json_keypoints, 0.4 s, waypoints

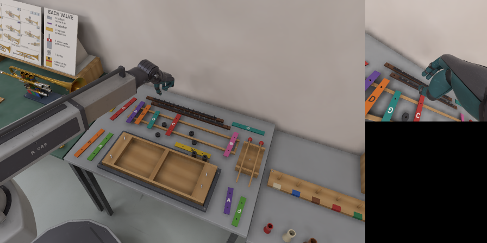R 830 105 159, -1 0 -100, 97 23 -1, 24, tips 15 28 122, 23 67 123, 6 68 123, -9 31 79, -18 32 71. Base. Camera 228 -579 1000, 48 44 -76, 68 -73 1
{"arm": {"points": [830.6, 104.4, 279.2, 808.0, 99.4, 159.4, 851.1, 109.8, 159.0], "thumb": [14.7, 28.1, 121.9], "index": [23.3, 67.4, 122.9], "middle": [6.2, 67.5, 122.6], "ring": [-8.9, 31.5, 78.5], "little": [-18.3, 32.1, 70.7]}, "base": [0.0, 0.0, 0.000]}

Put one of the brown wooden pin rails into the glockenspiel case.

{"arm": {"points": [880.2, 35.1, 173.7, 858.5, 27.8, 53.8, 900.7, 41.6, 53.5], "thumb": [15.0, 27.6, 122.0], "index": [23.8, 67.2, 123.0], "middle": [6.0, 67.3, 123.1], "ring": [-8.2, 31.0, 77.8], "little": [-18.1, 32.9, 71.9]}, "base": [0.0, 0.1, 0.000]}
